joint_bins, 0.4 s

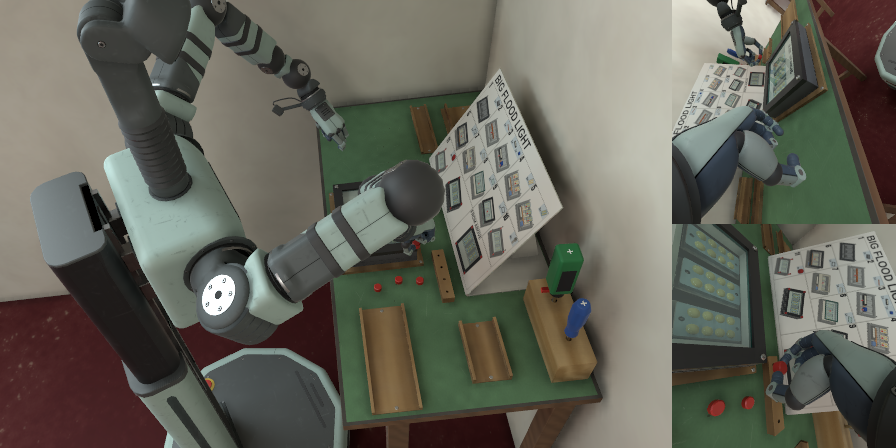R joints 118 10 42 117 41 30 -14, 478 -72 852, 5 -15 -99, 94 34 0, 6, tips 14 25 90, 15 51 92, 5 37 56, -8 35 50. L joints 129 42 -7 98 -25 -30 -110, 474 306 853, 20 -3 -98, -16 99 -6, 20, tips 14 -17 90, 14 -62 91, 5 -37 62, -8 -34 56. Torso joints 711. Base. Camera 40 -706 1869, 24 59 -77, 88 -46 -8

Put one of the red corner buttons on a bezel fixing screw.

122 114 132 118 138 127 144 0 128 128 128 128 128 128 128 128 128 128 128 128 128 128 128 128 128 128 128 62 128 128 128 128 128 128 128 128 128 128 128 128 128 128 128 128
